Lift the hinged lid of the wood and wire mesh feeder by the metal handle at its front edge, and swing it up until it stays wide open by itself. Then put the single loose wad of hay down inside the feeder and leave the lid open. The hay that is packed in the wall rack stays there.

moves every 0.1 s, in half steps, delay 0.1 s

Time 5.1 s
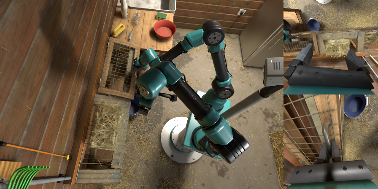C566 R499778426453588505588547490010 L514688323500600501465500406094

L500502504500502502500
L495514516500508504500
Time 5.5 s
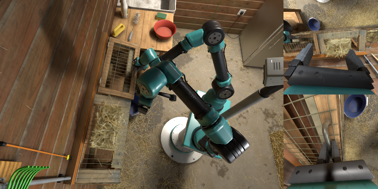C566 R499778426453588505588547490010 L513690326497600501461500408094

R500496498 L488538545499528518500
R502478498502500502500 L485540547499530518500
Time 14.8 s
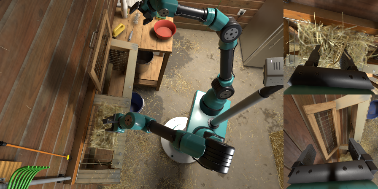C566 R502687456435575507575566492094 L464746313429570508511500599055

L500500500500500500490
hold
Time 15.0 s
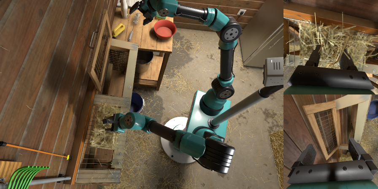C566 R502687456435575507575566492094 L464746313429570508511500599052

hold
L500500500500500500490
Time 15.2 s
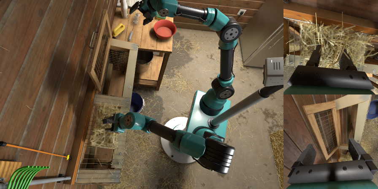C566 R502687456435575507575566492094 L464746313429570508511500599050

hold
hold
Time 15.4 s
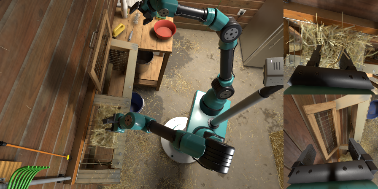C566 R502687456435575507575566492094 L464746313429570508511500599049

L500500500500500500490
hold
hold
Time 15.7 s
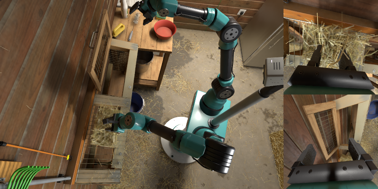C566 R502687456435575507575566492094 L464746313429570508511500599047

L512476503502498500490
L528452507506496498500
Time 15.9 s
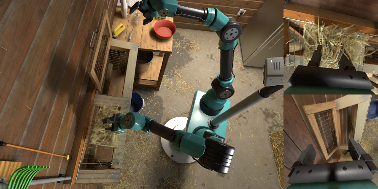C566 R502687456435575507575566492094 L464746313429570508511500599046

L541434522516488495500
L548428541527480489490
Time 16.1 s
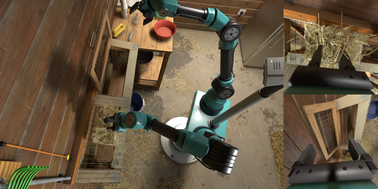C566 R502687456435575507575566492094 L466741313429570508509498600044

L549440565533476486500
L544460582537472486500
